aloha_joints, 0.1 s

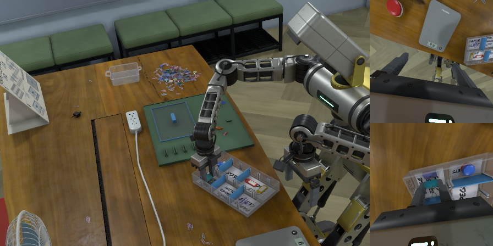R joints 92 31 -109 82 -86 73 119, 505 -161 27, -1 0 -100, -93 -36 1, 31. L joints 126 59 -103 104 112 -103 46, 397 282 280, 0 0 -100, 0 -100 0, 110. Torso joints 317. Base. Camera 979 1119 1238, -25 -78 -57, -92 37 -10
[2.196, 1.035, -1.793, 1.823, 1.957, -1.800, 0.798, 1.00, 1.597, 0.540, -1.900, 1.430, -1.498, 1.267, 2.077, 0.28, 0.317, 0.000, 0.000, 0.000]

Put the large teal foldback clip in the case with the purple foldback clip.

[2.196, 1.035, -1.793, 1.824, 1.957, -1.800, 0.798, 1.00, 1.588, 0.537, -1.903, 1.425, -1.504, 1.258, 2.077, 0.42, 0.317, 0.000, 0.000, 0.000]
